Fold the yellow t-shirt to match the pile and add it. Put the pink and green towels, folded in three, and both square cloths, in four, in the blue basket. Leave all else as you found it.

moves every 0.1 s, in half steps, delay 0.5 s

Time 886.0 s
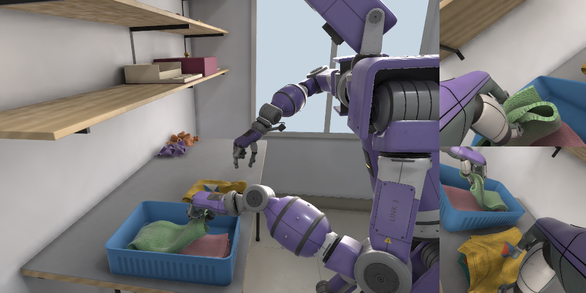C518 R519597504488599494411486457028t515517624i515576625m506543574r490540567e604526556 L479610429450585518580553471000t517464624i521446625m506455563r490457556e578598365

L517514495499500497500
L514512497499500496500
L507508498
hold
hold
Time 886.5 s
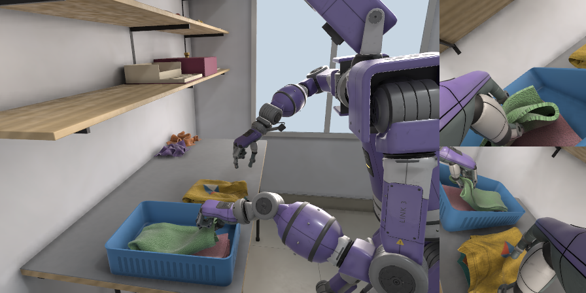C518 R519597504488599494411487457028t515517624i515576625m506543574r490540567e604526556 L485616428453587517581550471000t517464624i521446625m506455563r490457556e584598364

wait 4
L504500499499502502500
L509502499
L511504498501500503500
L511502498501500504500
L511502498501500504500
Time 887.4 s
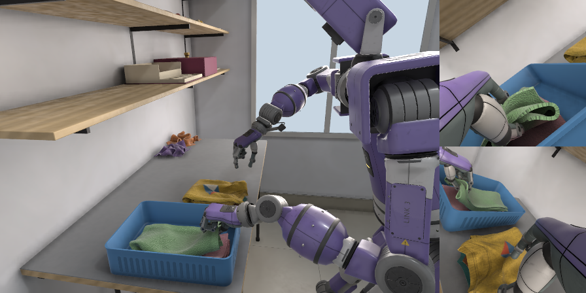C518 R519597504488599494411486457028t515517624i515576625m506543574r490540567e604526556 L487618427454587516582548471000t517464624i521446625m506455563r490457556e585598364

L511502498501500503500
L511502498501500503500
L511502498501500503500i498516493
L509502499t499486495i497513495m500501502r500501502
Lt499496499i497502499m500500506r500501505
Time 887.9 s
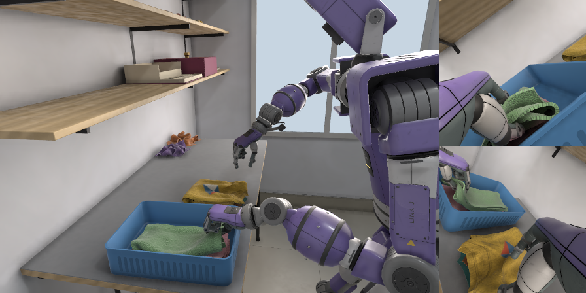C518 R519597504488599494411486457028t515517624i515576625m506543574r490540567e604526556 L489618427452586517581551470000t517464624i521446625m506455563r490457556e589597363

L503500499499500497500t500504500i498494500m500501510r500502509
Lt501502500m500501509r500502508
L503498499499500497500t501508500i498490500m500501507r500501505
Lt500505500i498494500m500500504
L502498501499500497500t500511500i498490500r500500501
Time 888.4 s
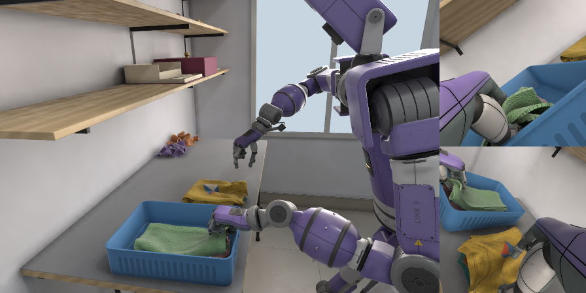C518 R519597504488599494411486457028t515517624i515576625m506543574r490540567e604526556 L492619427451585518580553471000t515464624i517445625m506455564r490458557e593597363

L504498499t500507500i500497500m500500499
L506494500t500509500i500497500
L511490500
L513486498501500503500
L514484497i500499500
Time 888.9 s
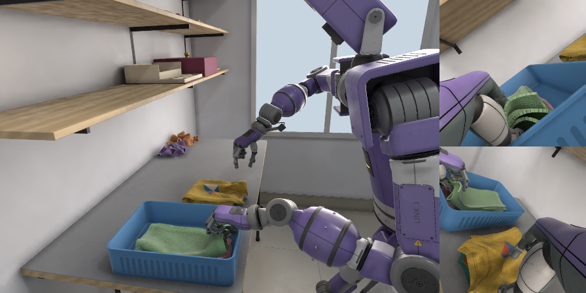C518 R519597504488599494411486457028t515517624i515576625m506543574r490540567e604526556 L492618426453587517581550470012t515472624i515434625m506456576r490460566e592597362

L514482497501500503500t500498500
L516482497501500503500i500501500
L516480497501500503500t501491499i501507499m500500499r500500499e510494489
L511478498501500503500t500498500i500498500m499500500r501500500
L511478498m500500501r500500501
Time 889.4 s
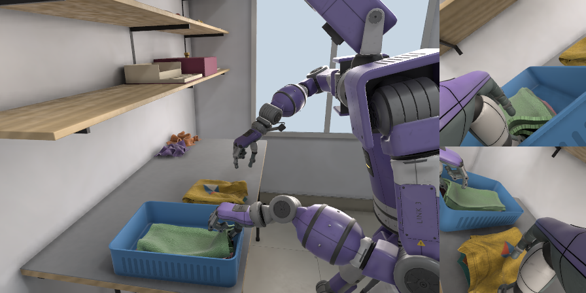C518 R519597504488599494411486457028t515517624i515576625m506543574r490540567e604526556 L495615426452586517581551470022t515481624i515431625m506456574r490460566e594596362

L511478498t499504501i499494501m500500501r500500501
L511474500
L509470499t500503500i500498500
L507470498
L504472499i500499500
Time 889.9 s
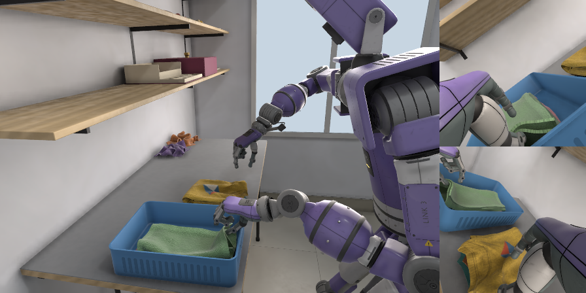C518 R519597504488599494411486457028t515517624i515576625m506543574r490540567e604525556 L499610425450585518580553471018t515476624i515431625m506457574r490460566e597595360

L496474501498504495500
L487472500495508490500i500499500
L477472498494510487500
L471472498494510487500t500501500i500499500
L467472499494510487500
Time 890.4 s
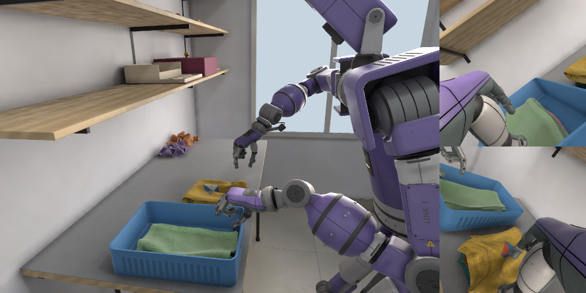C518 R519597504488599494411486457028t515517624i515576625m506543574r490540567e604525556 L501603425450585518580553471023t515480624i515427625m506457575r490460567e596595359

L460470499494508487500
L458472498494508487500
L456474497494510487500t500501500i500499500
L458478498494510487500
L460476499494510487500
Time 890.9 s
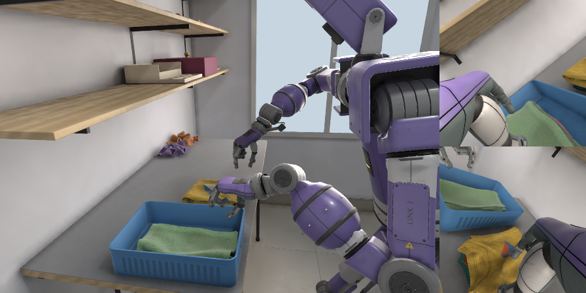C518 R519597504488599494411486457028t515517624i515576625m506543574r490540567e604525556 L495595425461591517582542462024t515480624i515426625m506457575r490460567e578595355

L467480499494510487500
L475484499493508489500
L487490500496504492500
L496496501499502497500
L500500500
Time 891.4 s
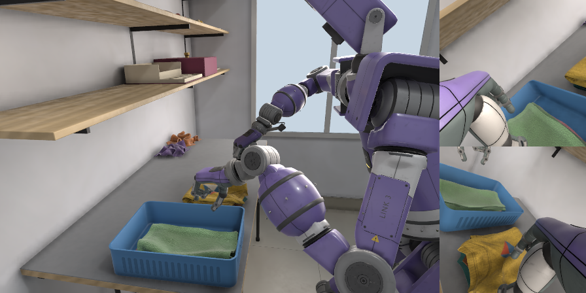C518 R519597504488599494411487457028t515517624i515576625m506543574r490540567e604525556 L485589424474595514583530453026t515481624i515425625m506457575r490460567e557590356

hold
hold
hold
hold
B500498500
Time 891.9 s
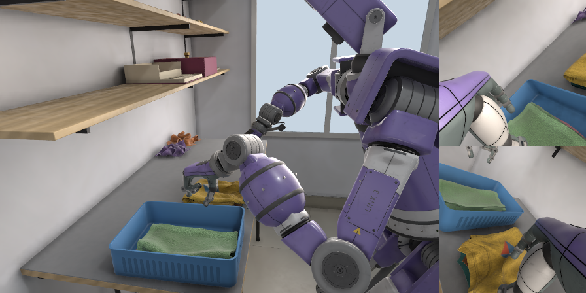C518 R519597504488599494411486457028t515517624i515576625m506543574r490540567e604525556 L482587424480597512582524448026t515481624i515425625m506457575r490460567e550587357

B501495500
B501492500
B501489499
B502486499
B502484499
B502482499
B502479499
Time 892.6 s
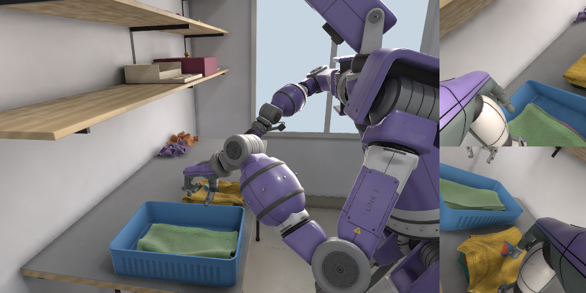C518 R519597506488599494411487457028t515517624i515576625m506543574r490540567e604525558 L482587426480597512582524448026t515481624i515425625m506457575r490460567e551587358

L500500500 B503477499
B503474499
B504472498
B504471498
B504469498
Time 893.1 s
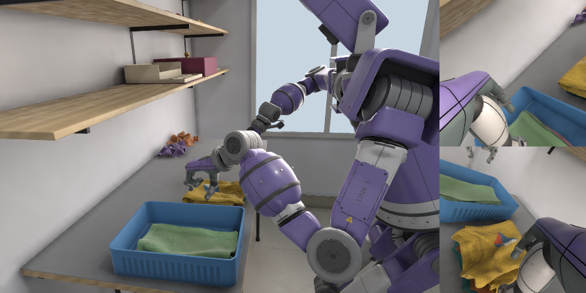C518 R520597515488599494411487457028t515517624i515576625m506543574r490540567e605525567 L482587435480597513582524448026t515481624i515425625m506457575r490460567e551587368

B504467499
B504466498
B504464498
B504463498
B505461498
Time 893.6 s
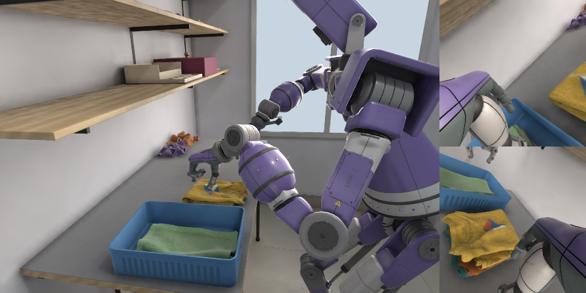C518 R521597531488599494410487458028t515517624i515576625m506543574r490540567e607525582 L483587451480597513582524448026t515481624i515425625m506457575r490460567e551587383

B505460498
B505459498
B505459498
B505460498
B505459498
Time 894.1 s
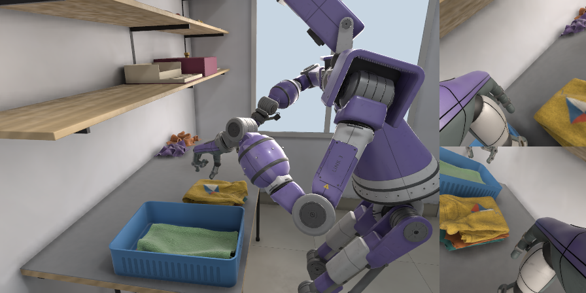C518 R523597551488599494410486459028t515517624i515576625m506543574r490540567e609525602 L484587471480597513581524447026t515481624i515425625m506457575r490460567e552587403

B505459498
B505459498
B505460498
B505461498
B505461497
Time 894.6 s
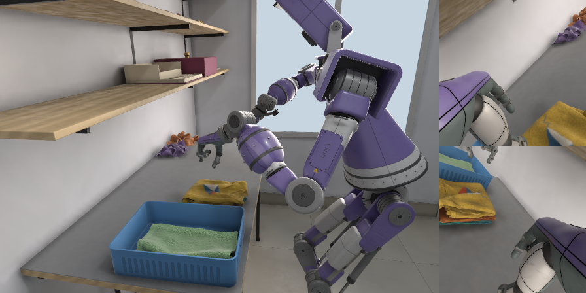C518 R525597573488599494410487459028t515517624i515576625m506543574r490540567e612525624 L486587494480597513581524446026t515481624i515425625m506457575r490460567e553587425

B505462498
B504463498
B504465498
B504467498
B504468498
